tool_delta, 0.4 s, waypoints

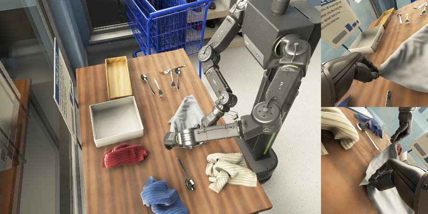R 207 1078 806, -1 100 -1, -87 -1 -49, 0, tips 10 34 104, 18 39 104, 2 41 106, -11 38 102, -24 40 92. L 26 1017 699, 8 98 16, 86 1 -51, 0, tips 12 -38 104, 18 -42 106, 3 -37 105, -10 -38 103, -23 -39 92. Base. Camera 1906, -2 74 68, 100 3 0

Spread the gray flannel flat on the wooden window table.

R471508453497504493501t507531483i497484492m502489494r500500500l500500500 L512500480505500494500t506470482i498520490m501507495r500499500l500499500 B500500500
